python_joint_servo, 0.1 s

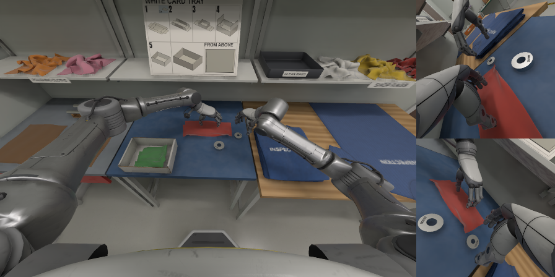R joints 34 44 -40 114 36 -69 34, 652 -184 98, 6 3 -100, 90 42 7, 75, tips 11 6 134, 25 96 135, 7 97 135, -11 96 132. L joints 71 30 -75 72 101 -44 -48, 725 -9 49, 14 -4 -99, 0 100 -4, 80, tips 11 -3 134, 25 -99 135, 6 -99 135, -11 -99 131. Torso joints 715. Base. Head 0 50. Camera 134 -1 629, 64 0 -77, 0 -100 0
right.servo_j([0.593, 0.774, -0.695, 1.996, 0.624, -1.211, 0.586])
right.gripper.move(0.075)
right.move_thumb(0.011, 0.006, 0.134)
right.move_index(0.025, 0.096, 0.135)
right.move_middle(0.007, 0.097, 0.135)
right.move_ring(-0.011, 0.096, 0.132)
left.servo_j([1.239, 0.520, -1.312, 1.257, 1.760, -0.767, -0.834])
left.gripper.move(0.080)
left.move_thumb(0.011, -0.003, 0.134)
left.move_index(0.025, -0.099, 0.135)
left.move_middle(0.006, -0.099, 0.135)
left.move_ring(-0.011, -0.099, 0.131)
torso.move(0.715)
base.move(0.000, 0.000, 0.000)
head.move(0.001, 0.873)

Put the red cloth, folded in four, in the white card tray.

right.move_thumb(0.012, 0.006, 0.134)
right.move_index(0.025, 0.097, 0.135)
left.servo_j([1.230, 0.508, -1.315, 1.238, 1.754, -0.769, -0.845])
left.move_middle(0.006, -0.098, 0.135)
head.move(0.002, 0.873)
